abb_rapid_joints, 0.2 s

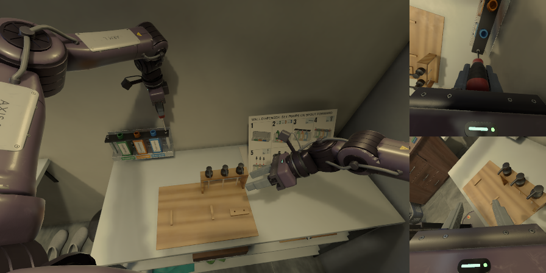R joints 103 45 -126 105 -23 33 -91, 447 -36 308, -16 73 -67, 91 -15 -38, 56. L joints 110 30 -133 56 -69 28 61, 641 352 343, 8 3 -100, 82 57 8, 29. Torso joints 920. Base. Head 16 47. Camera 134 23 810, 65 19 -73, 28 -96 0
T_ROB_R: MoveAbsJ [103.1,45.1,-125.8,105.0,-22.8,33.2,-90.8], vmax, fine, tool0;
T_ROB_R: g_MoveTo 55.7;
T_ROB_L: MoveAbsJ [110.2,30.5,-132.6,56.2,-68.6,28.1,61.0], vmax, fine, tool0;
T_ROB_L: g_MoveTo 28.8;
Set_torso [919.9];
Set_base [0.0,0.0,0.0];
Set_head [16.0,47.0];

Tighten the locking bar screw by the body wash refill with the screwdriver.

T_ROB_R: MoveAbsJ [103.0,45.2,-125.8,105.0,-22.8,33.2,-90.9], vmax, fine, tool0;
T_ROB_L: MoveAbsJ [110.2,30.6,-132.3,55.9,-68.9,28.5,50.8], vmax, fine, tool0;
T_ROB_L: g_MoveTo 0.0;
Set_base [-0.1,0.0,0.0];
